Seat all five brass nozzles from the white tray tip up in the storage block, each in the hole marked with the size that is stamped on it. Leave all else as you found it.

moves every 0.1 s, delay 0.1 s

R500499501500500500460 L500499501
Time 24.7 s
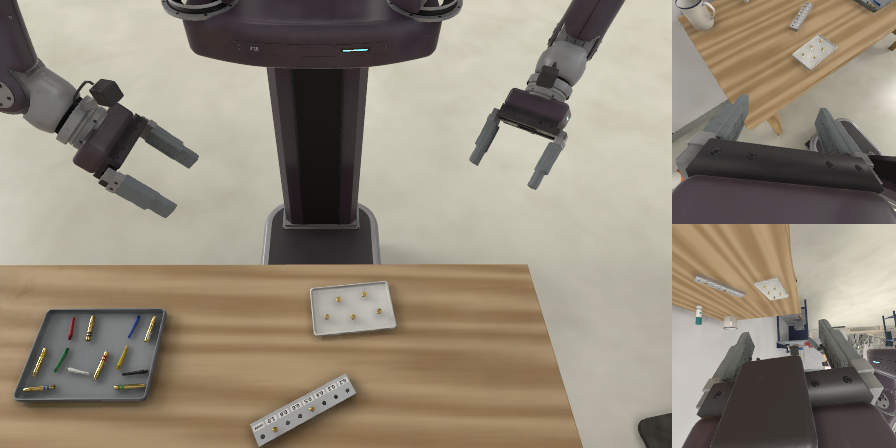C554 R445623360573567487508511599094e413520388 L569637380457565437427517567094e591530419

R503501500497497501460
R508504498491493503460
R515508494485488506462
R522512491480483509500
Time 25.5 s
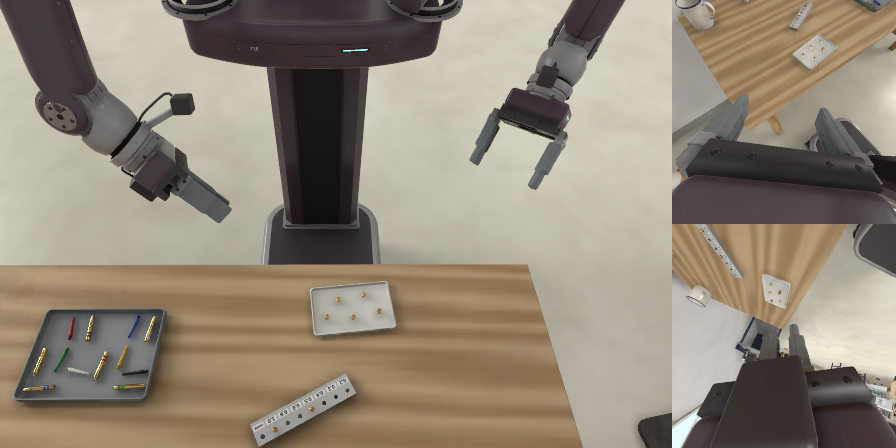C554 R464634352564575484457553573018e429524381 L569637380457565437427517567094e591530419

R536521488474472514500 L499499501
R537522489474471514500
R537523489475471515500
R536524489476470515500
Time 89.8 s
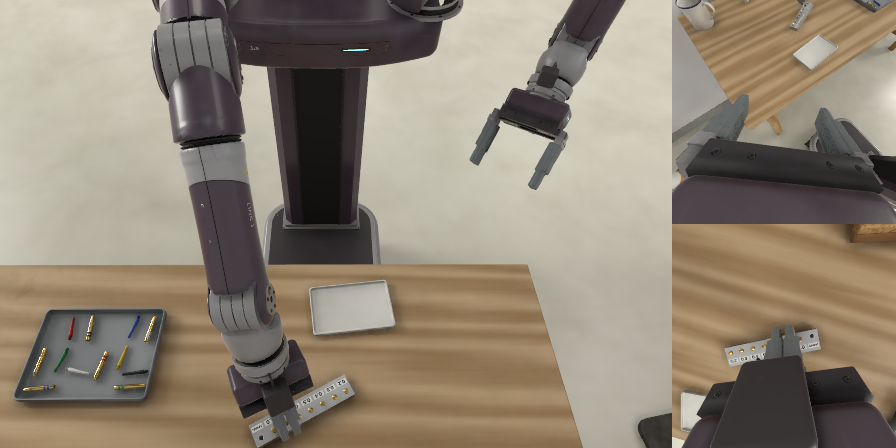C554 R486669287520590460410501457006e461575364 L569637380457565437427516567094e591530419

R498503502
R499502502
R499501502
hold
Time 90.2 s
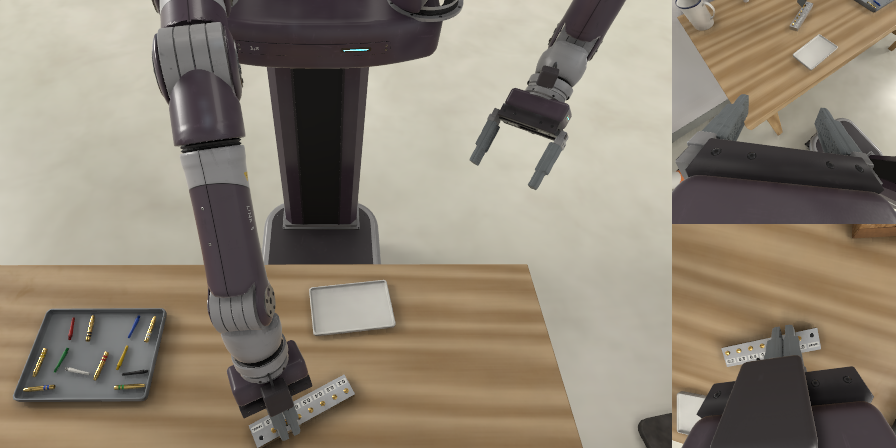C554 R486671288520589460410501457006e461576364 L569637380457565437427516567094e591530419

R499500501
hold
hold
hold
R499500501
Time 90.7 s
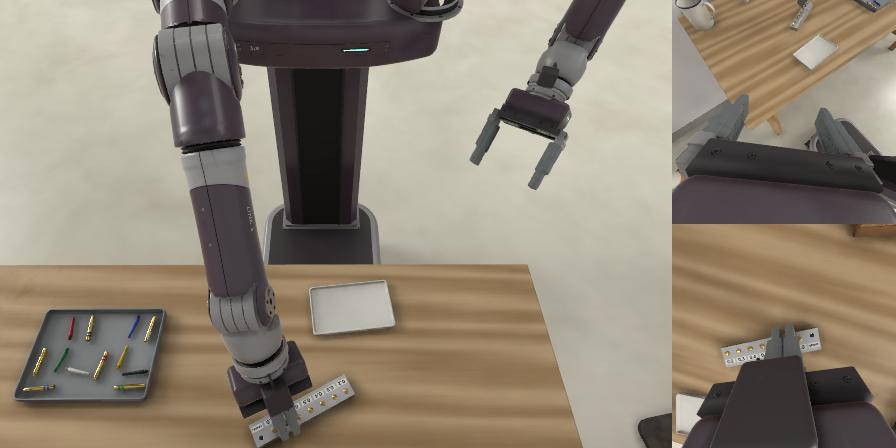C554 R486671288520589460410501457006e461576364 L569637380457565437427516567094e591530419

R499501501
R499503501
R499503501
R499503501
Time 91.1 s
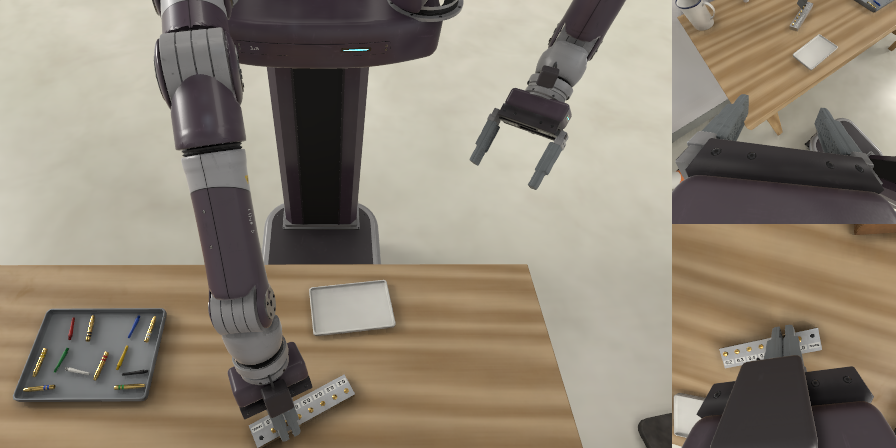C554 R486673288520590460410501457006e461578364 L569637380457565437427516567094e591530419

R499502501
R499501501
R499501501
hold
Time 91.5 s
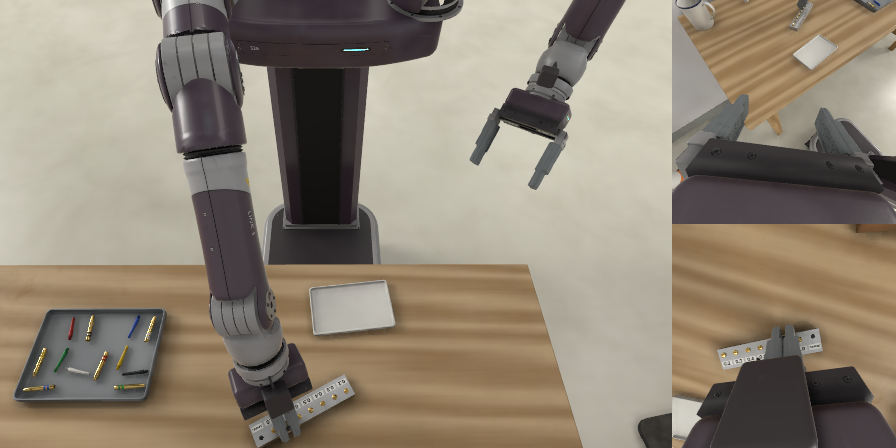C554 R486673288520589460410501457006e461579364 L569637380457565437427517567094e591530419

hold
R499499501
hold
hold
hold
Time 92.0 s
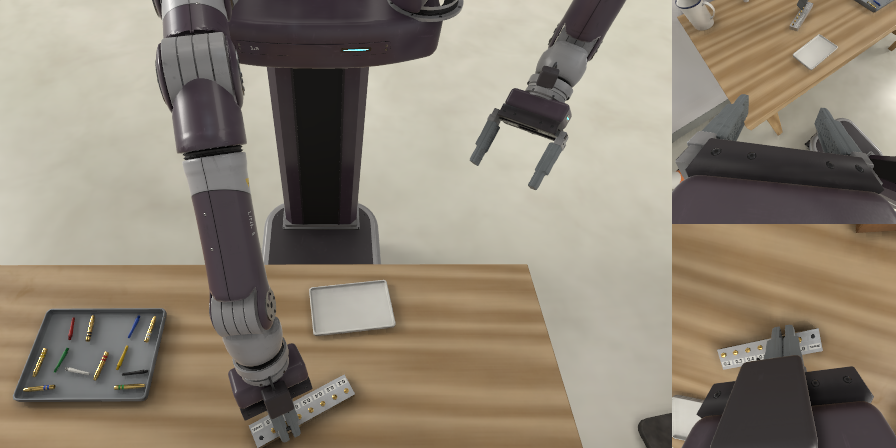C554 R486673288520590460410501457006e461579364 L569637380457565437427516567094e591530419

R499499501500500500510
R499499501500500500503
hold
hold
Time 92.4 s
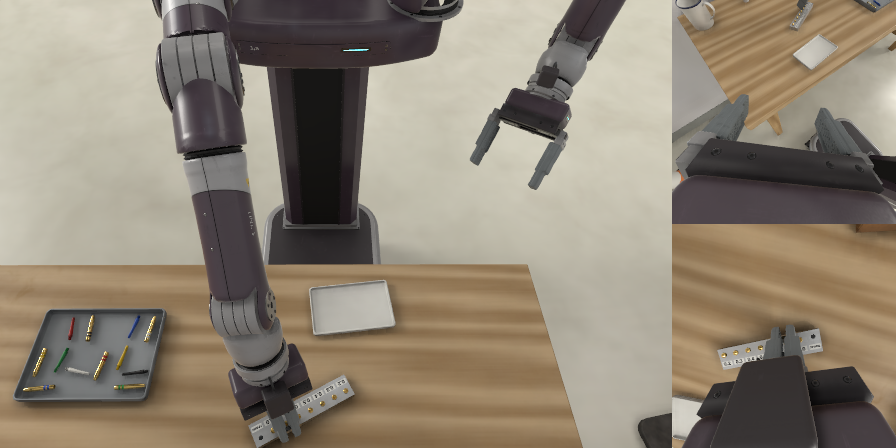C554 R486673288520590460410501457008e461579364 L569637380457565437427516567094e591530419

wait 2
R499495501
R499491502
R497484505
R495477509
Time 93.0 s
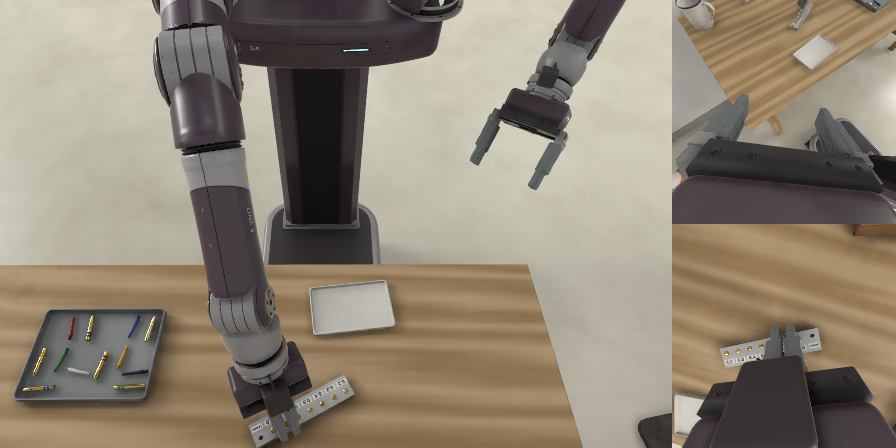C554 R486670288520589460410501457008e461574364 L569637380457565437427516567094e591530419

R492471518
R488469527500500500540
R484471532500500500540
R482476535501500500540
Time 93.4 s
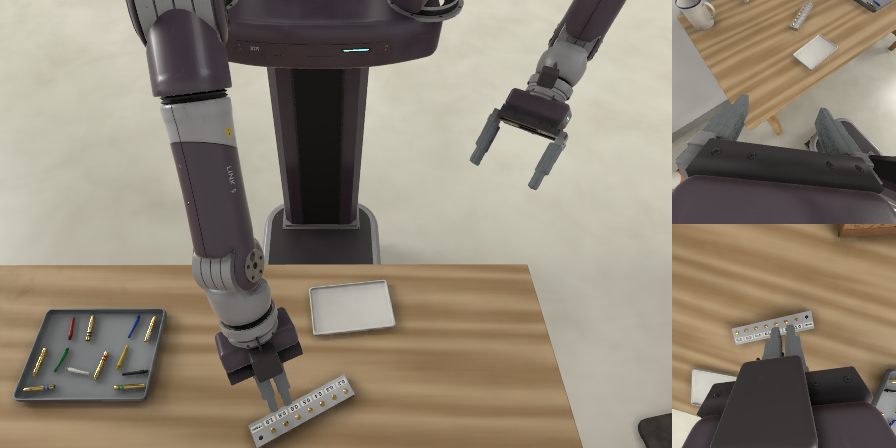C554 R481657298520589459410500457040e459553365 L569637380457565437427516567094e591530419

R483482532501500500520
R487487526
R491493518
R495497511
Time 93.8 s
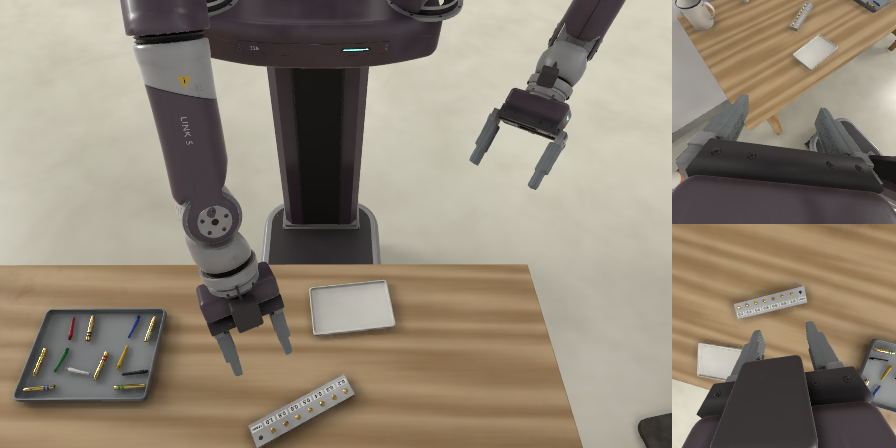C554 R476651308520589459410500457060e456543371 L569637380457565437428516567094e591530419

R497499506
hold
hold
hold
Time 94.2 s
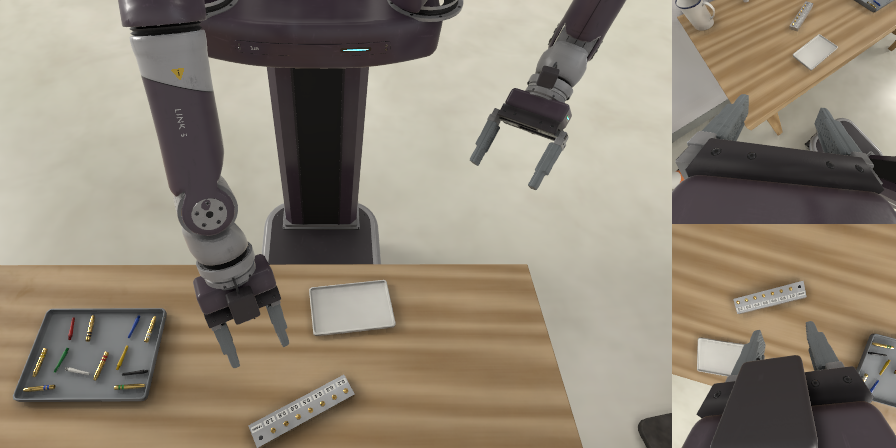C554 R476651309520589460410501457060e456543371 L569637380457565437427516567094e591530419

hold
hold
hold
hold
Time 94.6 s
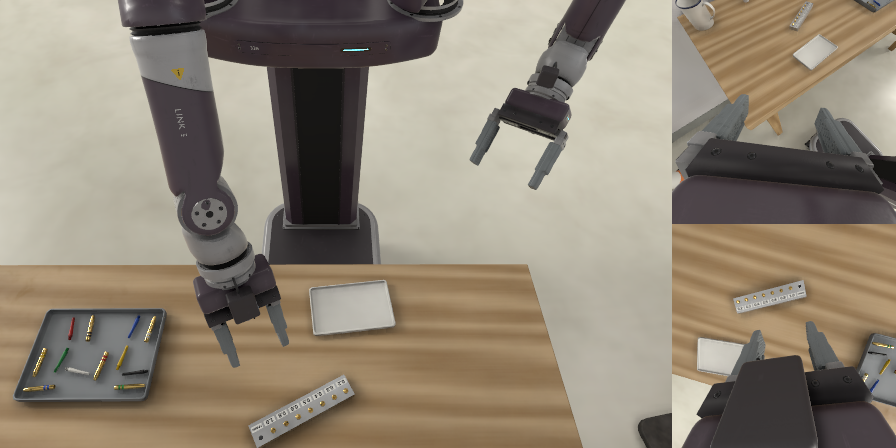C554 R476651309520589460410501457060e456543371 L569637380457565437427516567094e591530419

hold
hold
hold
hold
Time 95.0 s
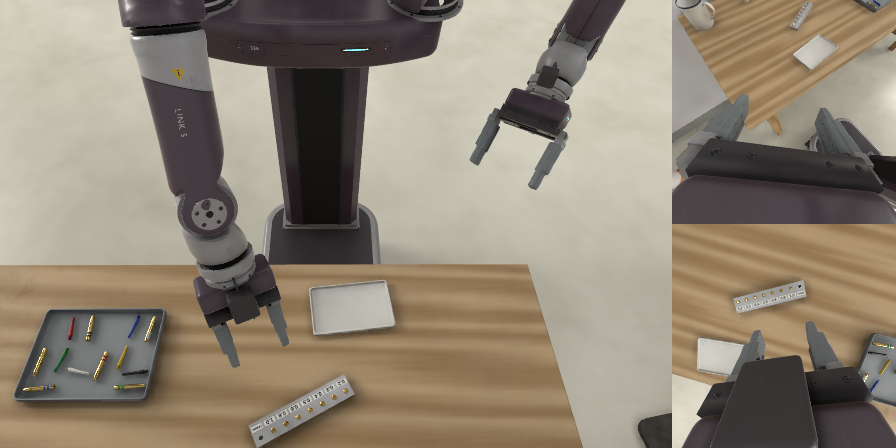C554 R476651309520589460410501457060e456543371 L569637380457565437427516567094e591530419

done
